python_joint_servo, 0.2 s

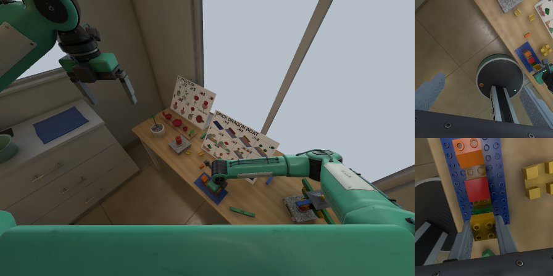R joints 55 27 -99 107 51 -78 41, 400 -53 84, 0 -1 -100, 73 -68 0, 31. L joints 94 55 -65 113 105 -115 62, 491 287 578, 0 0 -100, 0 -100 0, 110. Torso joints 790. Base. Camera 133 1 826, 64 0 -77, 0 -100 0
right.servo_j([0.952, 0.463, -1.730, 1.874, 0.895, -1.364, 0.708])
right.gripper.move(0.031)
left.servo_j([1.644, 0.968, -1.129, 1.977, 1.824, -2.009, 1.076])
left.gripper.move(0.110)
torso.move(0.790)
base.move(0.000, 0.000, 0.000)

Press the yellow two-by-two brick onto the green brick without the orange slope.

right.servo_j([0.937, 0.457, -1.736, 1.848, 0.880, -1.346, 0.700])
right.gripper.move(0.000)
